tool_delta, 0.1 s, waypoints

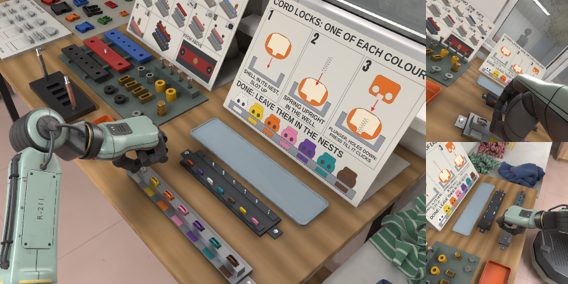R -135 654 617, 24 96 15, 82 -28 49, 0, tips 22 47 129, 25 63 131, 8 53 81, -14 50 72. Base. Camera 713, -1 70 72, 100 1 0

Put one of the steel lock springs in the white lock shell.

R501487502498500498500t500504498i501496498m500500499r500500499 B500500500
